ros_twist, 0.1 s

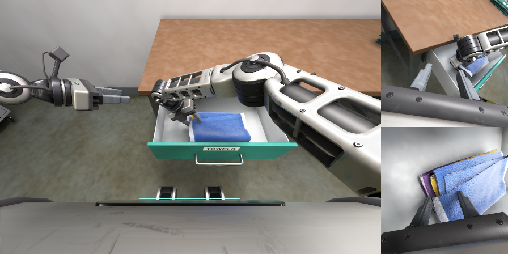R 438 -14 700, 0 -53 -85, 0 -85 53, 53. L 410 223 884, 49 -66 -57, -69 -69 20, 53. Base. Head 0 58. Camera 109 0 1177, 53 0 -85, 0 -100 0

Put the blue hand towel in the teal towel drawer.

right_twist: {linear: {x: -0.030, y: 0.012, z: 0.009}, angular: {x: -0.18, y: -0.01, z: 0.00}}
right_gripper: {position: 0.058}
left_twist: {linear: {x: 0.000, y: 0.000, z: 0.000}, angular: {x: 0.00, y: 0.00, z: 0.00}}
left_gripper: {position: 0.053}
cmd_vel: {linear: {x: 0.000, y: 0.000}, angular: {z: 0.00}}
head: {pan: 0.00, tilt: 0.00}
